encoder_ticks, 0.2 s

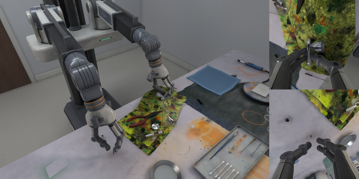R joints 5 89 271 3 -67 -54, 831 -233 49, 37 1 -93, 62 74 26, 13, tips 0 -16 145, 12 14 147, -12 14 147. L joints -7 86 165 -9 -68 27, 708 120 13, 32 10 -94, -90 -28 -33, 7, tips 0 -2 140, 12 -26 148, -12 -26 148. Torso joints 596. Camera 1149 -351 543, -65 44 -62, 59 81 -3
2109,3064,271,2079,1281,1437,13,0,-16,145,12,14,147,-12,14,147,1965,3025,165,1950,1273,2351,7,0,-2,140,12,-26,148,-12,-26,148,596

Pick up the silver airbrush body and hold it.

2109,3064,271,2079,1281,1437,13,0,-15,146,12,14,147,-12,14,147,1966,3024,165,1951,1273,2351,5,0,-3,139,11,-27,147,-11,-27,148,596
